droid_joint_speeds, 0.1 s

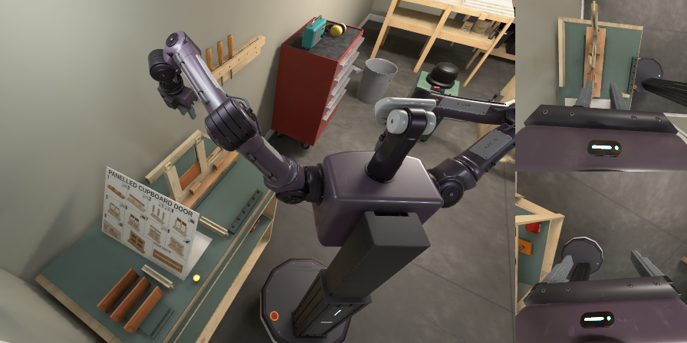R joints -32 132 34 117 -67 27 147, 430 -276 230, 0 0 -100, 0 -100 0, 110. L joints 12 147 -26 80 -77 69 -135, 332 568 472, 26 -16 -95, -50 -86 1, 31. Torso joints 757. Base. Camera -410 361 1050, 64 -4 -76, 0 -100 5

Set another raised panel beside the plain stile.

[0.00, 0.00, 0.00, 0.00, 0.00, 0.00, 0.00, 0.00, 0.00, -0.05, -0.14, -0.06, -0.03, -0.09, 0.15, 0.72, 0.000, 0.000, 0.000, 0.00]
